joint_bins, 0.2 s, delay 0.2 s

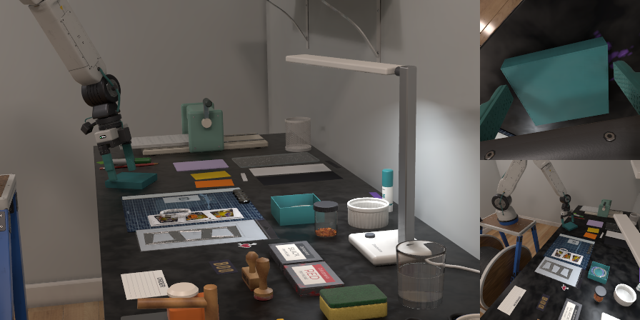R joints 59 34 115 -24 26 80, 487 -523 34, -10 -18 -98, 89 -46 0, 110. Camera -1642 -454 519, 96 -18 -22, -19 -98 -3

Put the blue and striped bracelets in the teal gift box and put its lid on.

128 130 128 127 127 129 255
